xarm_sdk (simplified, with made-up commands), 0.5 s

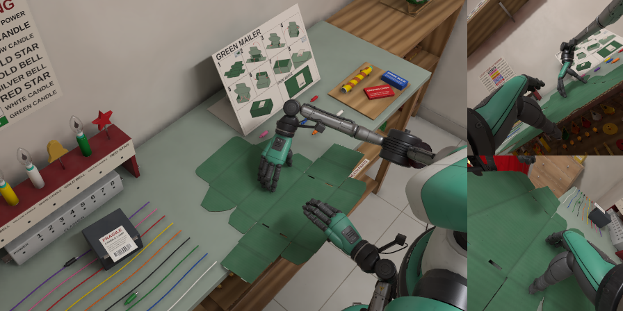R 538 -231 15, -12 5 -99, 3 100 4, 96, tips 16 -13 123, 21 105 124, 5 106 124, -13 107 122, -28 104 102. L 354 -98 86, 70 -25 -66, -63 22 -75, 96, tips 15 14 122, 21 -106 124, 4 -106 125, -13 -107 122, -28 -104 102. Base. Camera 221 587 1142, 33 -55 -76, -86 -51 0
right.set_servo_cartesian([538.4, -230.9, 15.2, 177.6, -7.1, 178.4])
right.set_gripper_position(850)
right.move_thumb(15.6, -13.1, 122.7)
right.move_index(20.8, 105.5, 123.9)
right.move_middle(5.0, 106.4, 124.3)
right.move_ring(-12.5, 106.7, 121.6)
right.move_little(-28.1, 104.4, 102.2)
left.set_servo_cartesian([353.5, -97.9, 86.0, -131.6, -0.3, -109.5])
left.set_gripper_position(850)
left.move_thumb(15.5, 14.2, 122.3)
left.move_index(21.1, -105.7, 124.2)
left.move_middle(4.0, -106.2, 125.3)
left.move_ring(-12.5, -106.9, 121.6)
left.move_little(-28.1, -104.4, 102.2)
base.move(0.0, 0.0, 0.0)

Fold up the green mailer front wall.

right.set_servo_cartesian([537.0, -231.9, 5.0, 178.8, -7.9, 178.1])
right.move_thumb(14.6, -11.1, 122.7)
right.move_middle(2.9, 106.3, 126.5)
right.move_ring(-12.6, 106.7, 121.6)
left.set_servo_cartesian([396.7, -104.8, 167.4, -131.6, -0.3, -109.5])
left.move_thumb(14.9, 10.2, 123.4)
base.move(0.2, 0.1, 0.0)
